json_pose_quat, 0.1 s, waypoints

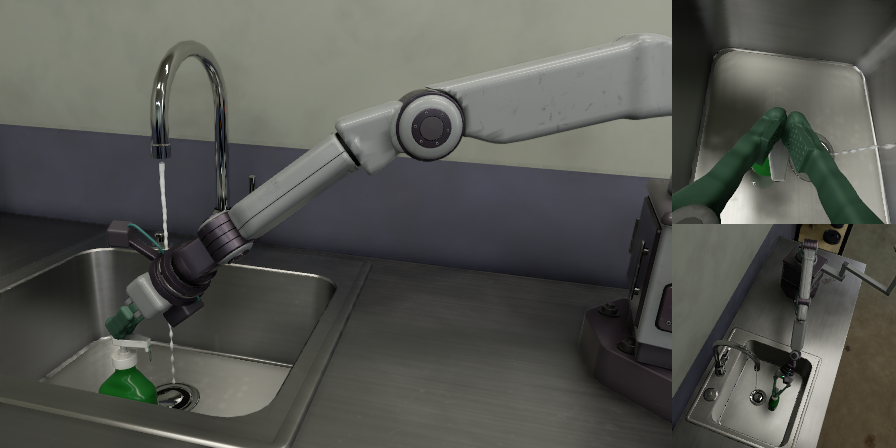R 648 258 6, 74 5 -67, 7 -100 1, 0. Camera 150 673 336, 41 -86 -29, -89 -45 5
{"arm": {"position": [0.648, 0.258, 0.006], "rotation": [0.011, -0.913, -0.034, -0.406], "gripper": 0.000}}

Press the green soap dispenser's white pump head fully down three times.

{"arm": {"position": [0.646, 0.257, -0.005], "rotation": [0.012, -0.915, -0.036, -0.403], "gripper": 0.001}}
